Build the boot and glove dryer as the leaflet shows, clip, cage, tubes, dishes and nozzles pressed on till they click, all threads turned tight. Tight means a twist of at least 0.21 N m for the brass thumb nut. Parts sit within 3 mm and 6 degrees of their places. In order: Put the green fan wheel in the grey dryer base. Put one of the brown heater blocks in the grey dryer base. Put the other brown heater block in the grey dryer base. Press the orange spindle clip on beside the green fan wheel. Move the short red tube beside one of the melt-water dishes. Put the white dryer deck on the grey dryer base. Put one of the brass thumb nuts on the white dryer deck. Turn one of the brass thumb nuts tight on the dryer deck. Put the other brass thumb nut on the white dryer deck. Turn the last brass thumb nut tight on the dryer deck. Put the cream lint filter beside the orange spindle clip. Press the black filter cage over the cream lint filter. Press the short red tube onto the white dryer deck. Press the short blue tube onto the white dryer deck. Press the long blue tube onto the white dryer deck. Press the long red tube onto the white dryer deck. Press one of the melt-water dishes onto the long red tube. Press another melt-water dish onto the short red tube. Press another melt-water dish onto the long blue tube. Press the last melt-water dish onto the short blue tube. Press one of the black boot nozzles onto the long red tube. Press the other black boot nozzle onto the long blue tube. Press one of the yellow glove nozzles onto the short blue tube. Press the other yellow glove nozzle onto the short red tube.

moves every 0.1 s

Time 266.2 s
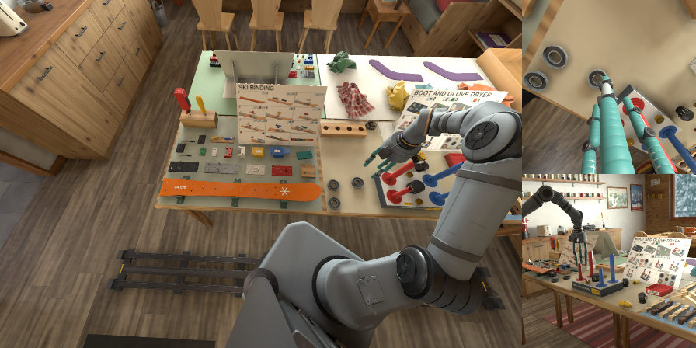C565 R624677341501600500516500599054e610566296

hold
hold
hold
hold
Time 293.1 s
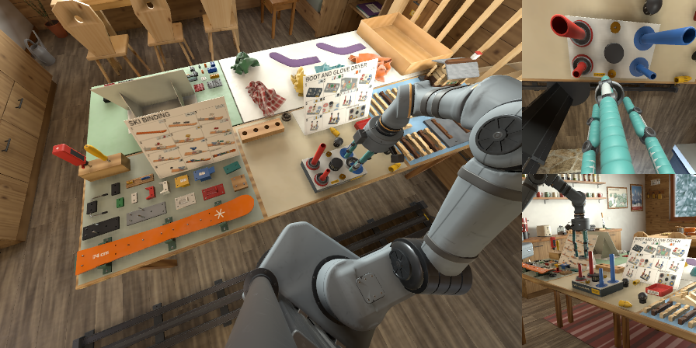C565 R592653338500600499540501591055e591549287

R522484541500497499500
R524487545500496499500
R525488547500496499500
R525489546501496499500
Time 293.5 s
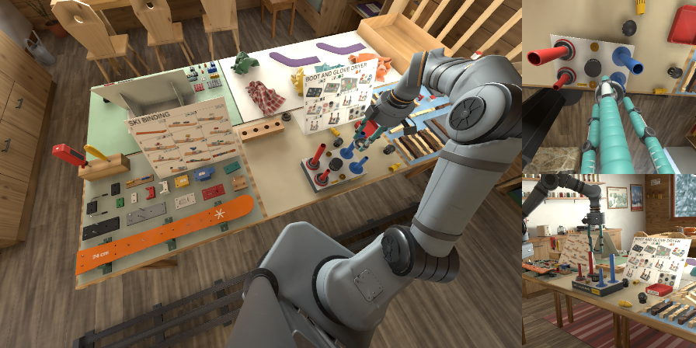C565 R602647358500600498535502594055e593555301

R524492544501496499500
R519499535501497499500
R513505524501498499500
R507505512
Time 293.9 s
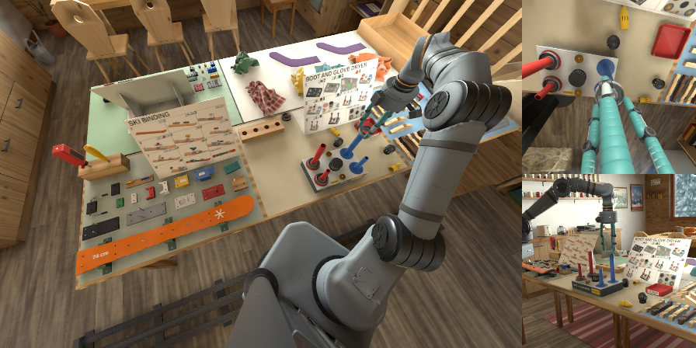C565 R609647371500600499531502595055e596565314

hold
hold
hold
R498503502
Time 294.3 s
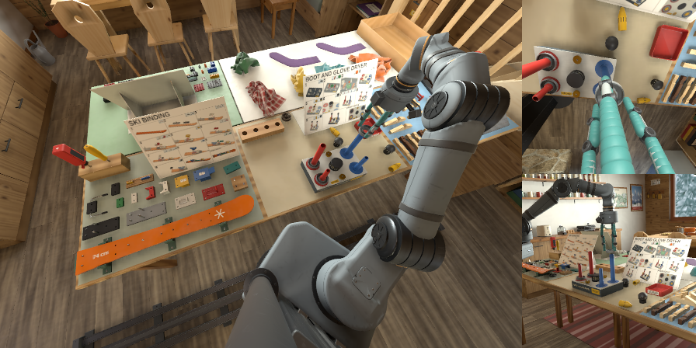C565 R609647372500600499531500595055e596565315

R497506503500500501500
R498506503
R499504501
R500504500
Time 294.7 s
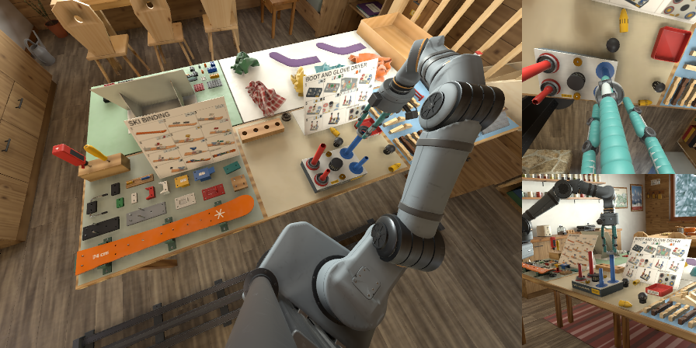C565 R608649373499600499531501595055e596566316

R500505500
hold
hold
hold
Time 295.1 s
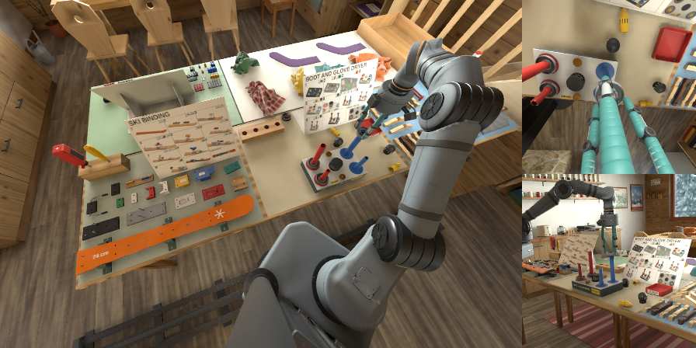C565 R608651373499600499531501595055e596567316

R500512499
R500525500
R500533501
R500536501
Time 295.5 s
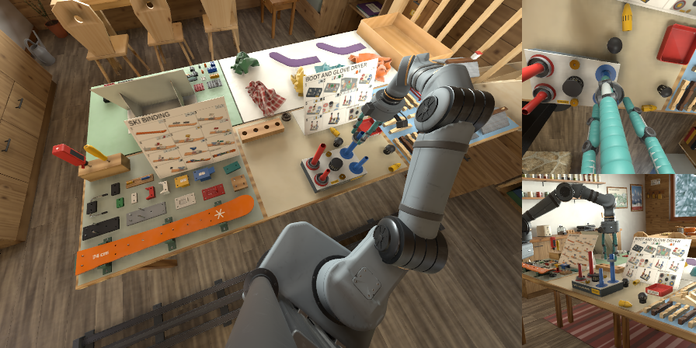C565 R608662372499600499531501595055e597570317

R500538500
R500538500
R500538500
R500536501e504523505
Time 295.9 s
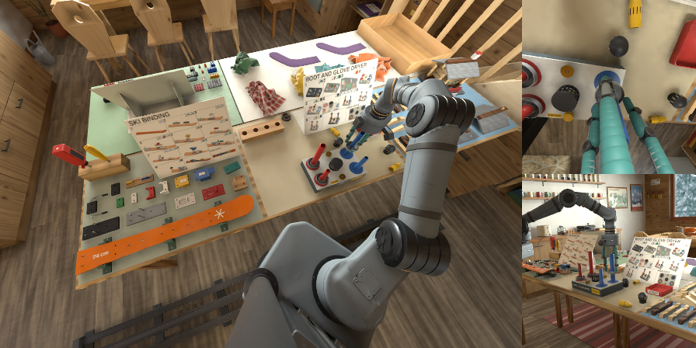C565 R608679372499600499531501595055e598578321

R500532501e503520504
R500527500e502516505
R500520500
R500514500
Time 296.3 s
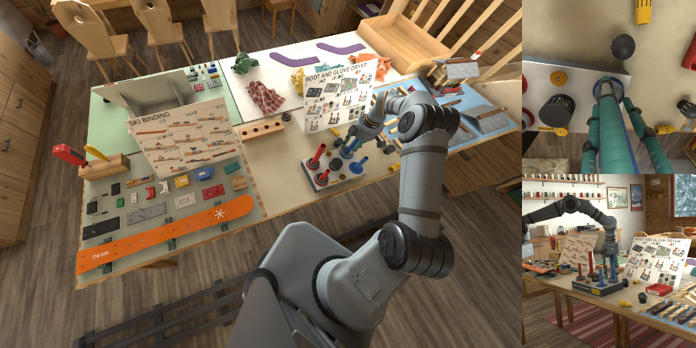C565 R608689373499600499531501595055e599585323

R500509501
hold
R500503501
R500498501
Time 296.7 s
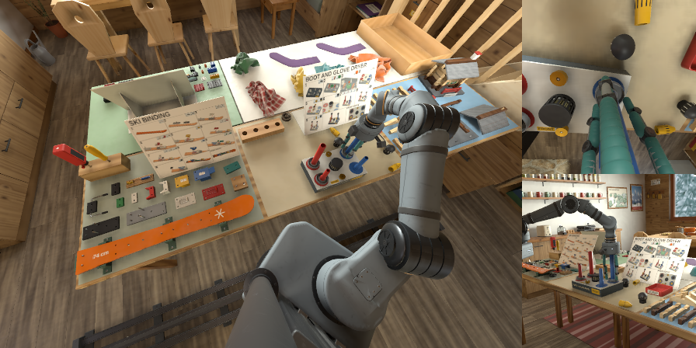C565 R608689372499600499531501595055e599585323

R500497501
hold
hold
R500499501
R500500501500500500511
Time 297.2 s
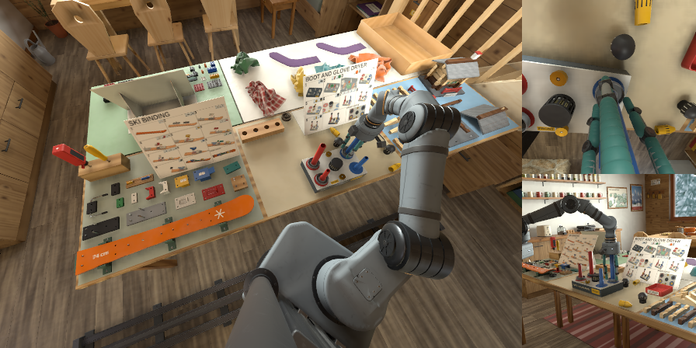C565 R608689372499600499531501595055e599585323

R500501501
hold
hold
R499498499
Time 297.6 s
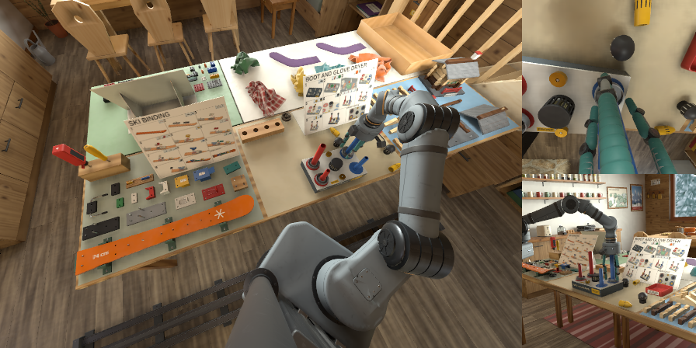C565 R608689373499600499531501595066e599585323

R499488499
R500476500
R501462500
R500453499
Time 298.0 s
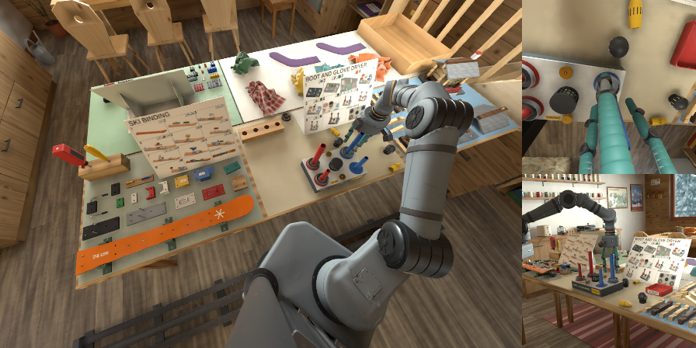C565 R608676373499600500531500595066e598579320

R500449499
R500448499
R500449500
R500453500
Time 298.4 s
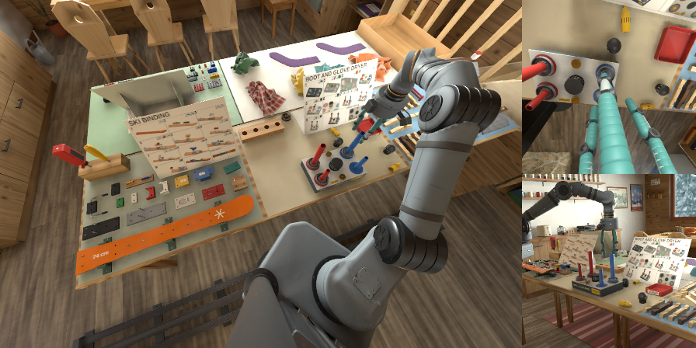C565 R608653373499600500531500595066e597568316

R500463500
R500475500
R500489500
R501497500
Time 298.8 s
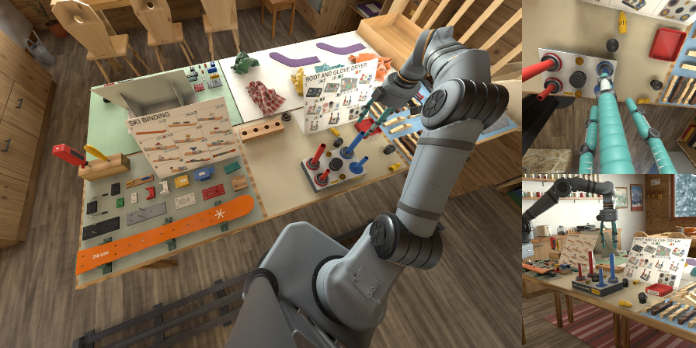C565 R608644373499600500531501595066e595565315

hold
hold
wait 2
B498502504
B491506516
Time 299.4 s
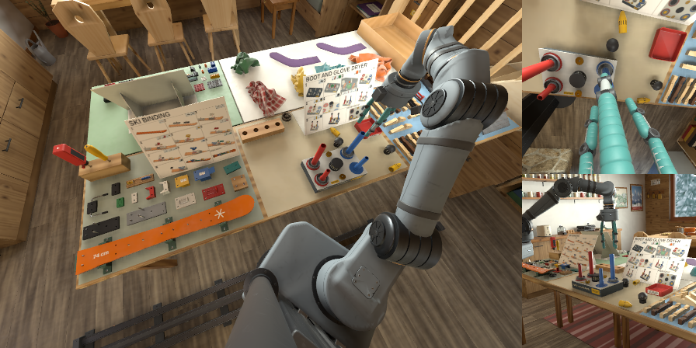C565 R608644373499600499531501595066e595565316

R498500500 B482512532
B475518546
B469523557
B467528565
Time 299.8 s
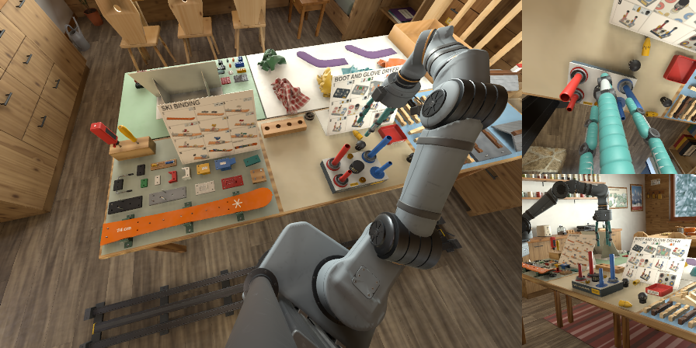C565 R608644373499600499531501595066e595565316

B467531567
B469530564
B475528557
B481524547
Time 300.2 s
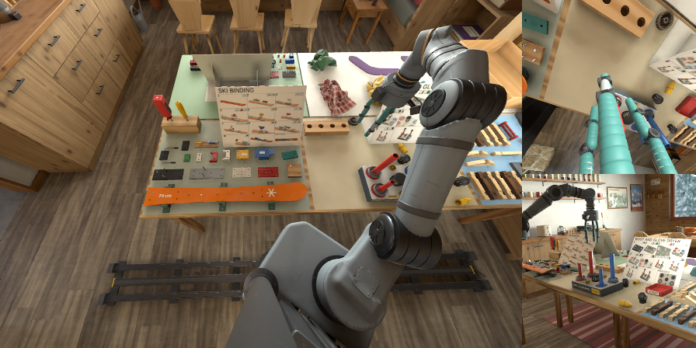C565 R608644373499600499531501595066e596565316

B487517533
B494509517
hold
hold
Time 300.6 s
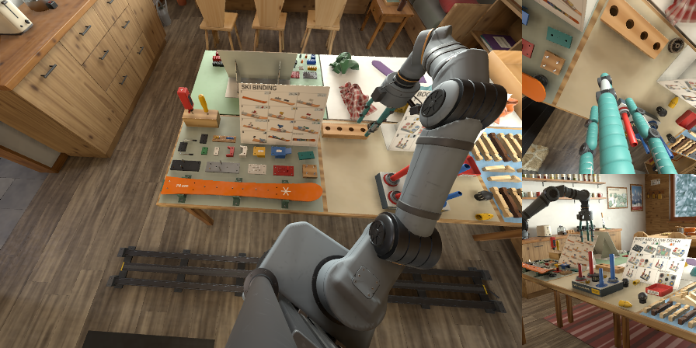C565 R608644373500600499531501595066e596565316

hold
hold
hold
hold
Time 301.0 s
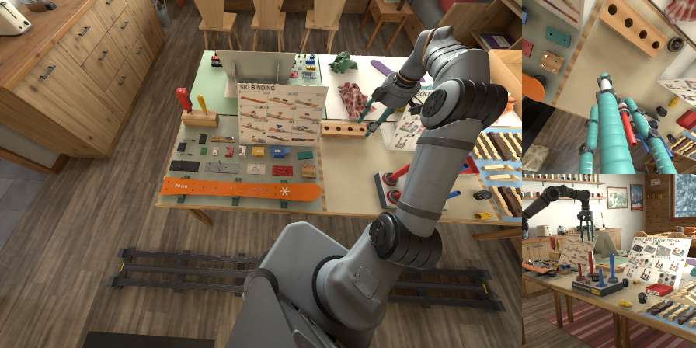C565 R608644373499600499531501595066e595565316

hold
hold
hold
R496504497499510503540
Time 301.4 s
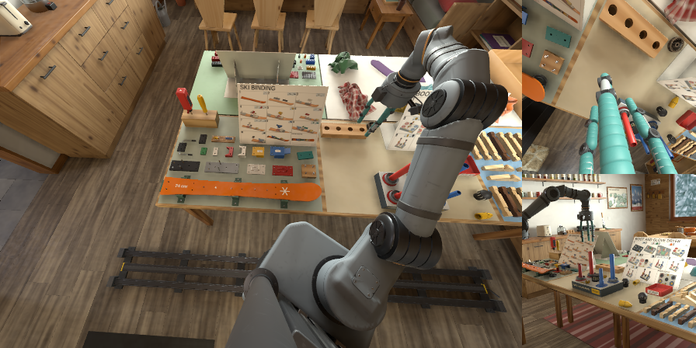C565 R608644373499600499531501595066e595565316

R493508493497520505540
R492510491496525506540
R490510490495527507538
R490511490494527507500
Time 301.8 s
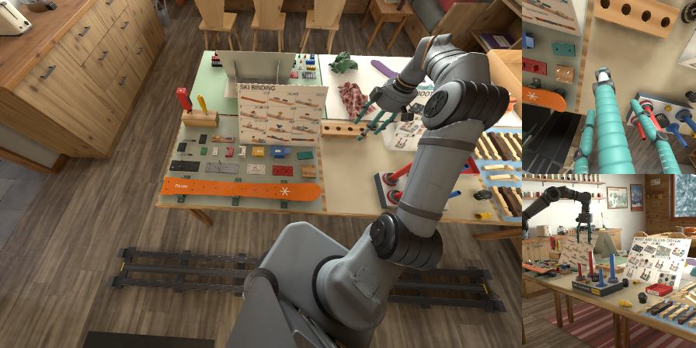C565 R604648369489599495562510578091e597566316

R490511490494527507500
R490511490493528507500
R490510490492528506500
R489510490490527506500
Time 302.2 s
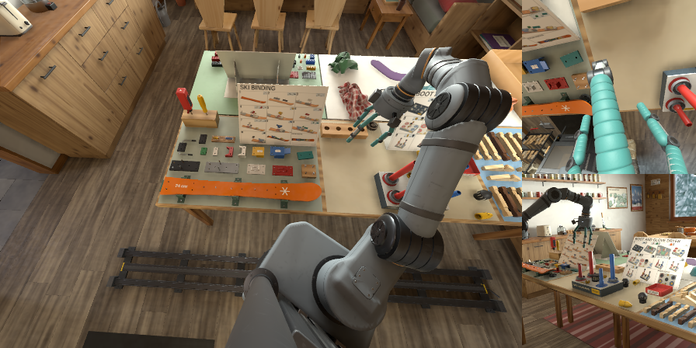C565 R600653364477597491587524542112e600567316

R490510490490526506500
R490511490489526505500
R490511490488526505500
R489510491488526505500
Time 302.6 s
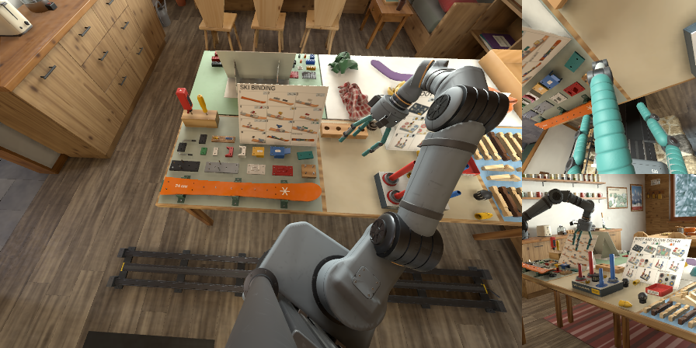C565 R595657360465593486594535499112e602570317

R490510490487525504500
R490510490486524504500
R490511490485525504500
R490511490484524503500
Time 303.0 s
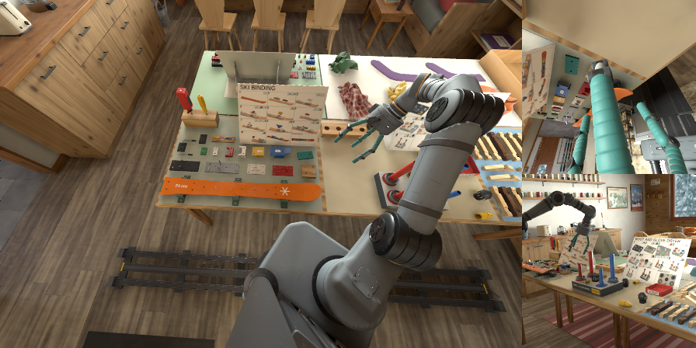C565 R591662355454587482583535456112e605573318

R490510491484523503500
R489510490483523503500
R490510490482523503500
R490510490482522502500
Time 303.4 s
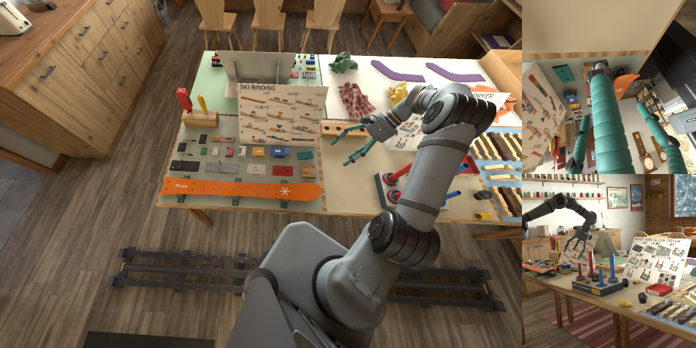C565 R586667351443579478559521422112e608578320

R490510490481522502500
R490510490480521502500
R490510491480520501500
R490510491479519501500
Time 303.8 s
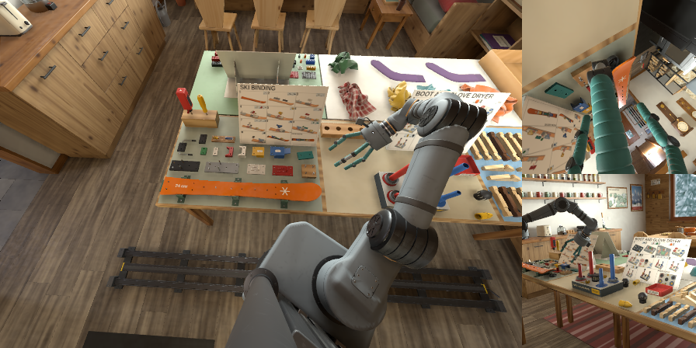C565 R582671347434571475529494405112e610583322

R490510490478519501500
R490510490478518501500
R490510490478518500500
R490510491477517500500
